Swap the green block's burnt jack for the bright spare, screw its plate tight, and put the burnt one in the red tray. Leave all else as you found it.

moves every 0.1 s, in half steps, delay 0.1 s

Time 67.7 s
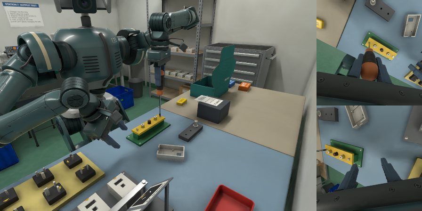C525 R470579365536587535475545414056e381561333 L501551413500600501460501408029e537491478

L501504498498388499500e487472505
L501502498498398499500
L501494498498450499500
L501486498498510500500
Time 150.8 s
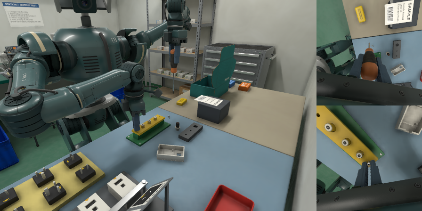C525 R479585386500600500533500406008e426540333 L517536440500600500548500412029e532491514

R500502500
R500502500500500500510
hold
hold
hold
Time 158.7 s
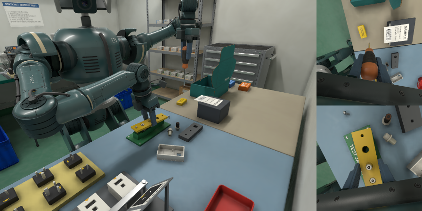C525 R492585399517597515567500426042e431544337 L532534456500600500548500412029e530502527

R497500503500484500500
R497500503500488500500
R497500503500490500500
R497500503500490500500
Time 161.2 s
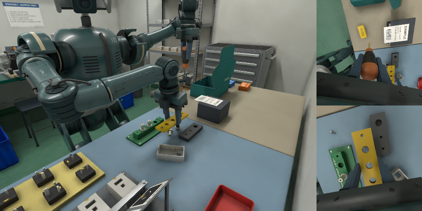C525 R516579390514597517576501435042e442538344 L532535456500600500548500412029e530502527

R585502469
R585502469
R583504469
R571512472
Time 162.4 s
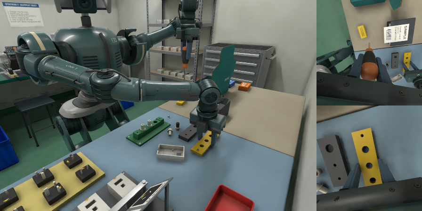C525 R545595380515597517576500435042e462537370 L532535456500600500548500412029e530502527

R500506500
hold
R500502502500500500515
hold
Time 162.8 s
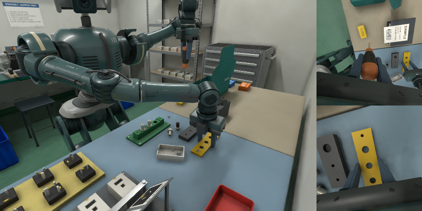C525 R545596379514597517576500435042e462538371 L532534456500600500548500412029e530502527

hold
R500502498
hold
hold
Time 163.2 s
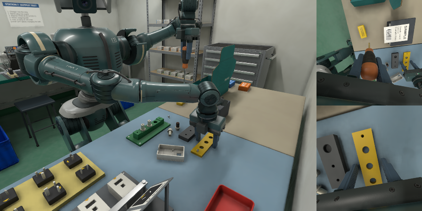C525 R545596380515597517576500435056e462538371 L532535456500600500548500412029e530502527

R500492500
R500480498
R500460500
R500448500500502500471
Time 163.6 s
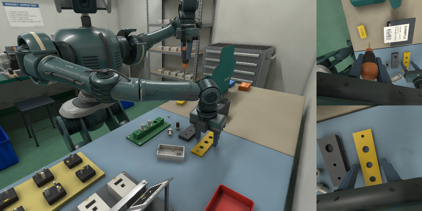C525 R545593379515597517576500435057e462537370 L532535456500600500548500412029e530502527

R499446502500504502500
R496454501501508504500
R490470502502518508500
R484486504505526511500
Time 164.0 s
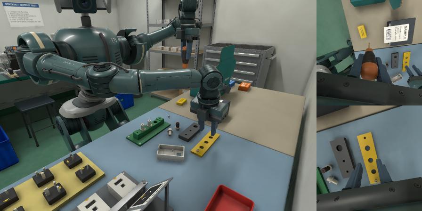C525 R544582380514598517573502431030e462532368 L532535456500600500548500412029e530502527

R483500504505532513500
R483504506506534515500
R481504507506534515500
R481504507506534515500
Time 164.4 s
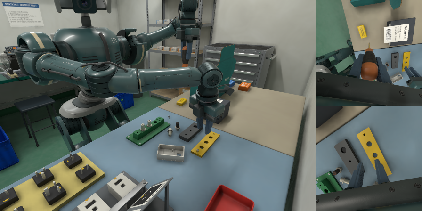C525 R541582381508598519554512416028e461531367 L532535456500600500548500412029e530502527

R481506505504536516500
R481504507504534516500
R481504507506534515500
R481504507506536515500
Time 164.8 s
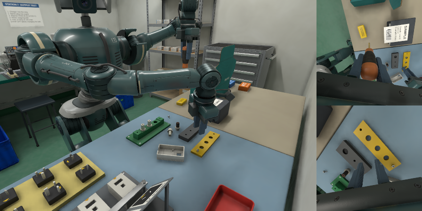C525 R537583382502598521529520406028e461532366 L532535456500600500548500412029e530502527

R481504505506536515500
R481502507505534513500
R481504507505534513500
R481504507506534515500
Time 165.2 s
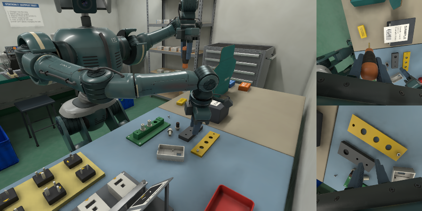C525 R533584384498597525501525403028e459534363 L532535456500600500548500412029e530502527

R481502507506534515500
R483502508504534516500
R483504506506534515500
R483504508506534515500
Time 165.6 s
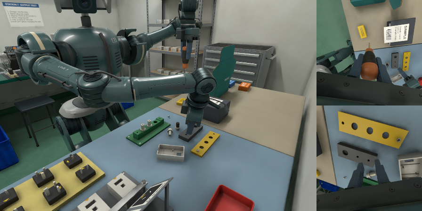C525 R529584385494595530473528408028e457536361 L532534456500600500548500412029e530502527

R481504507506534515500
R481502507505534513500
R483502506505534513500
R483504508504534516500
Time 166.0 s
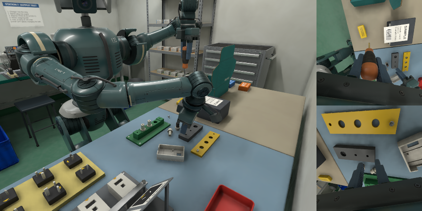C525 R525585386493593536450528418028e454539357 L532535456500600500548500412029e530502527

R483504508506534515500
R483502506506536515500
R483502506506536515500
R483504508506534515500
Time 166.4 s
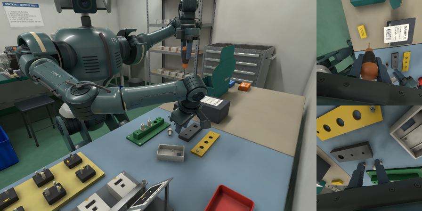C525 R521586388493590542425523438028e451541354 L532534456500600500548500412029e530502527

R483504508506534515500
R483504506506534515500
R483504506506534515500
R485502506504534516500e478518487
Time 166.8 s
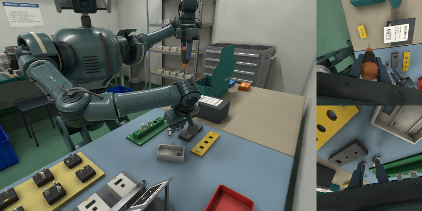C525 R518587390495588548410516461028e447545350 L532535456500600500548500412029e530502527

R485502508504534516500
R485504508506534515500
R485502506506534515500
R485502506505532513500
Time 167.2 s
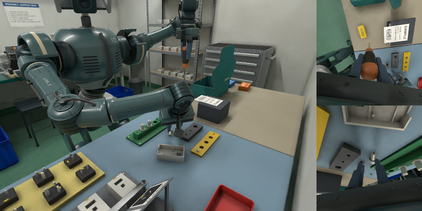C525 R514587391498585552401507486028e442548347 L532535456500600500548500412029e530502527

R489502505504524509500
R493502504501514506500
R496500501501508504500
R500500500
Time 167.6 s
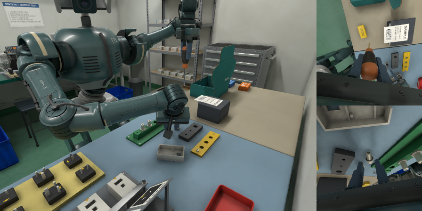C525 R512588392501584554400500502028e439550345 L532535456500600500548500412029e530502527

hold
hold
R498506500500502500500
R498512499500504500500
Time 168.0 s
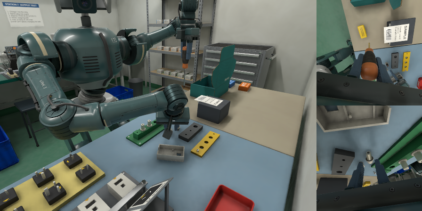C525 R512588392501584555400500503028e439550345 L532535456500600500548500412029e530502527

R498518499500506500500
R498522499500508500500
R498524500
R498522500500502500500
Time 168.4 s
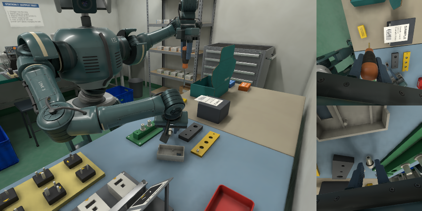C525 R512592392504584555400500508028e437552344 L532535456500600500548500412029e530502527

R500516500
R500510498
hold
hold
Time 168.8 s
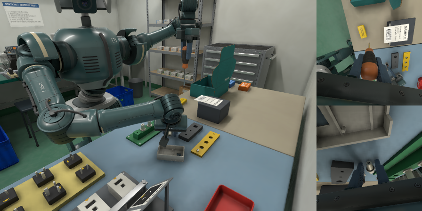C525 R512595392504584555400500508028e436554345 L532535456500600500548500412029e530502527

R500500500500500500473
hold
hold
hold
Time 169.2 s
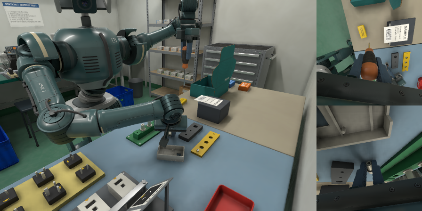C525 R512595392504584555400500508014e436554345 L532535456500600500548500412029e530502527

hold
hold
R500492500
R500480500
R500462500
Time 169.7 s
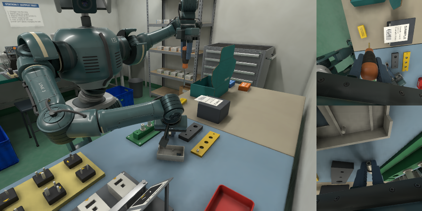C525 R512595392504584555400500508012e436554344 L532535456500600500548500412029e530502527

R502448500
R502442500
R502440500
R503446497497498497500
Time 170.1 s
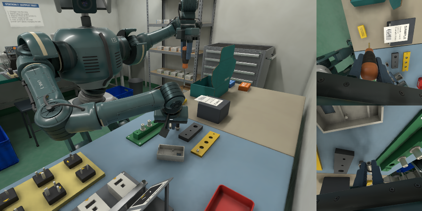C525 R512584392504584554400500508012e437549343 L532535456500600500548500412029e530502527

R507458494494494491500
R512478489488488486500
R515494484485482481500
R518502481482480478500
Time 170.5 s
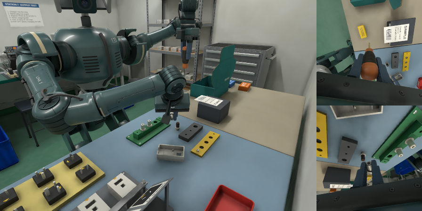C525 R513575390507586550400506503012e438544342 L532534456500600500548500412029e530502527

R519506479482480476500
R522506480481478474500
R522506480479478474500
R520504481480480476500
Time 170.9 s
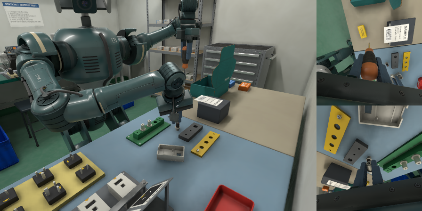C525 R517576386516590540404523485012e438542341 L532535456500600500548500412029e530502527

R520504481482480476500
R522504480482480476500
R522504482482478476500
R520504483480478476500
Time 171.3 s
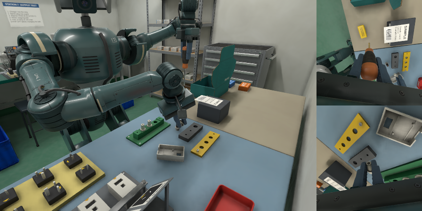C525 R522577382527592529413536467012e437541340 L532534456500600500548500412029e530502527

R520504481480480476500
R520504481482480476500
R520504483482478476500
R522502482482478476500
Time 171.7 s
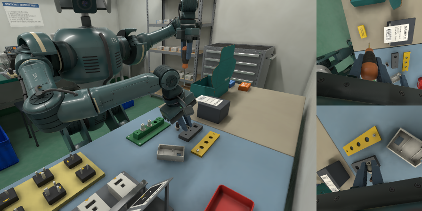C525 R527578378539589521427544448012e436541339 L532534456500600500548500412029e530502527

R523502484482480476500
R521502485482480476500
R520502483482480476500
R520502483482478476500
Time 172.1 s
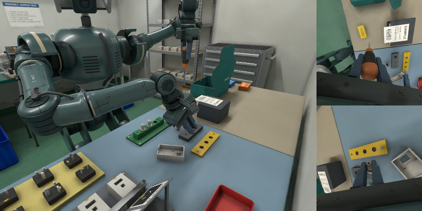C525 R531578375551585516443547433012e433543338 L532535456500600500548500412029e530502527

R521502485482478476500
R521502485480480476500
R520500483480480476500
R521500485482478476500
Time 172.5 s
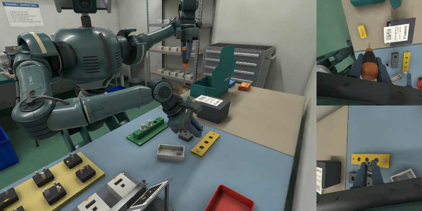C525 R536579370564575513466544417012e430544337 L532535456500600500548500412029e530502527

R519502485482478476500
R519502485482480476500
R521500485482480476500
R521500485481478474500
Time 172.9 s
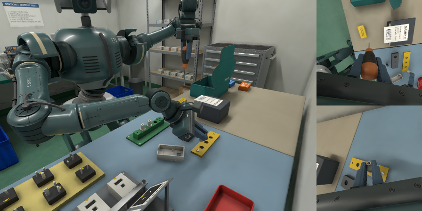C525 R540579367575565514487535407012e427547336 L532535456500600500548500412029e530502527

R519500485481478474500
R519500487482480476500
R519500487482480478500
R519500487480478476500
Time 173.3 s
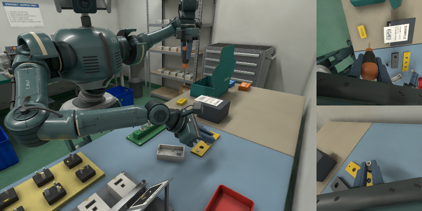C525 R545579364584552518508521403012e426549335 L532534456500600500548500412029e530502527

R518500487480478476500
R516506488485482479500
R512514491488486484500
R507524496491492490500
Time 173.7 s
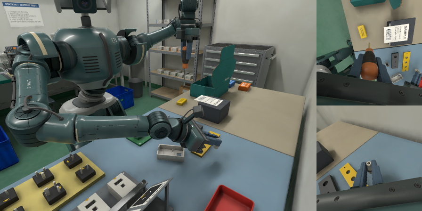C525 R549579361588540525525505403012e426549336 L532534456500600500548500412029e530502527

R502530500
R500528500
R500520500
hold
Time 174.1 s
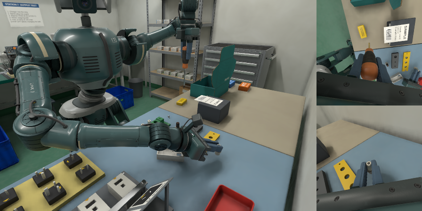C525 R550585360589537526528500404012e426554338 L532535456500600500548500412029e530502527

hold
hold
hold
R498502500
R500506500500498500500
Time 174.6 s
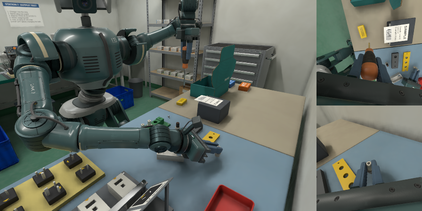C525 R550586360589538526528500404012e427554338 L532535456500600500548500412029e530502527

R500510500
R500512500
R500512500
R500512500
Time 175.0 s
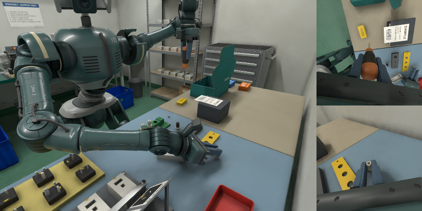C525 R550588360589538527529500404012e426556339 L532535456500600500548500412029e530502527

R500510500
hold
R500512500
hold
R500512500499500502500
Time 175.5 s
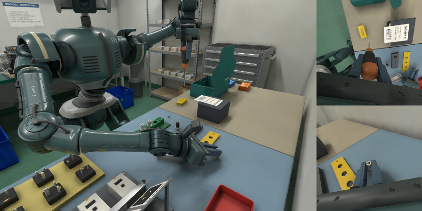C525 R550588360589536527529500404012e426558340 L532534456500600500548500412029e530502527

hold
hold
hold
R500510500499500502518
hold
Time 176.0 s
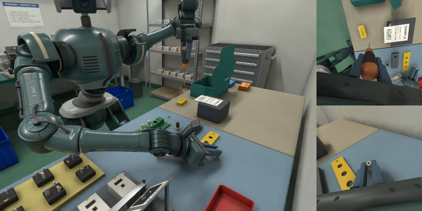C525 R550589360589536527529500404012e426558340 L532534456500600500548500412029e530502527

hold
hold
hold
R500494500
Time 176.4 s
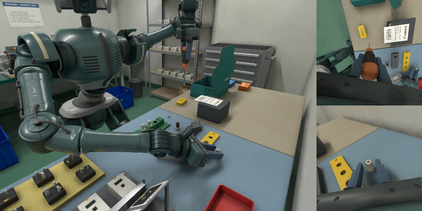C525 R550590360589537527529500404030e426558340 L532534456500600500548500412029e530502527

R500488500
R500476500
R500470500
R500468498499500504500
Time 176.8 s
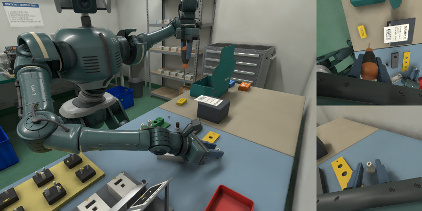C525 R550588360589538527529500404030e426555339 L532534456500600500548500412029e530502527

R500472500499500511500
R502484500495500520500
R500496500491500529500
R500500498489500531500
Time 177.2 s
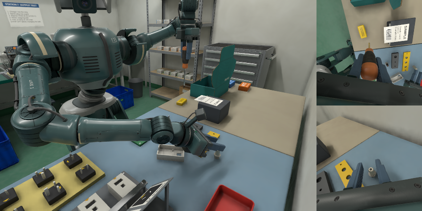C525 R550582360585545526529500404030e428548337 L532534456500600500548500412029e530502527

R500502498490500533500
R498504499488500536500
R498502499488500536500
R498504499489500538500
